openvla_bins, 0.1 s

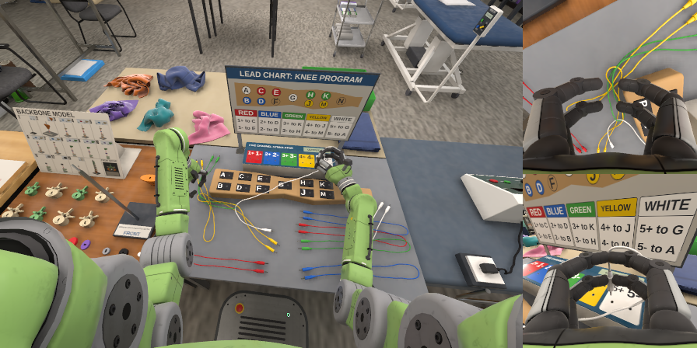R 251 -89 831, -32 -77 55, 95 -26 18, 0, tips 19 -7 133, 18 4 132, -18 10 131, -18 -10 131. L -257 54 802, 0 57 82, 48 -72 50, 19, tips 18 18 130, 18 -17 130, -18 -17 130, -18 17 130. Base. Camera 1542, 0 -57 -82

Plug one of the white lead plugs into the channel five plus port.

128 129 130 128 128 128 0 128 128 128 128 128 128 128 128 128 128 128 128 128 128 128 128 128 128 39 128 128 128 128 128 128 128 128 128 128 128 128 128 128 128
